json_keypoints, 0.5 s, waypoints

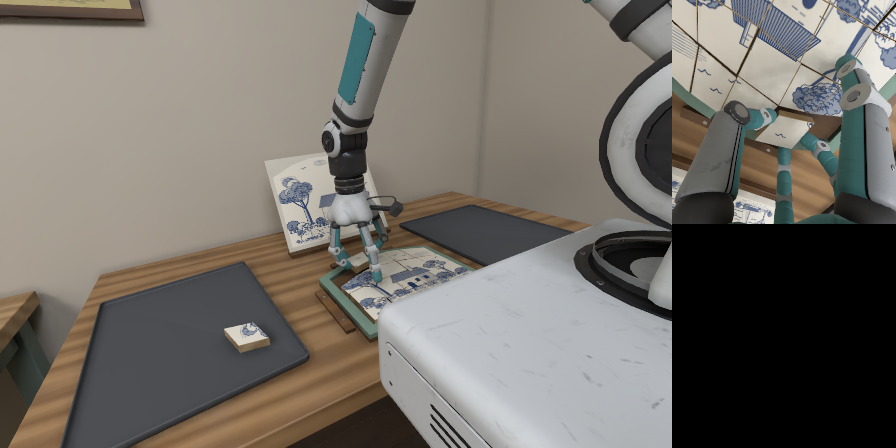R 531 32 40, -2 -3 -100, 41 91 -4, 41, tips 0 -28 146, 90 -29 145, 17 23 147, -17 23 146, -90 -29 145. Base. Camera -8 317 341, 86 -38 -34, -43 -90 -9
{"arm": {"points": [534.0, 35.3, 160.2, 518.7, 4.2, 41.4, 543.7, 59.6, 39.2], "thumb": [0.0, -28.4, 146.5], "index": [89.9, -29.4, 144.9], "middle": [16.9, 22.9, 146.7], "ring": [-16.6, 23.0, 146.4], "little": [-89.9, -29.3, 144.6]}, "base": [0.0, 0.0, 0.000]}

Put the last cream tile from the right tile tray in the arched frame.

{"arm": {"points": [532.1, 35.9, 155.5, 518.4, 7.9, 37.4, 537.4, 50.0, 34.2], "thumb": [0.0, -22.1, 144.3], "index": [90.0, -29.2, 145.0], "middle": [13.7, 17.0, 143.8], "ring": [-13.6, 19.2, 144.7], "little": [-90.2, -29.4, 144.6]}, "base": [-0.1, -0.2, 0.000]}
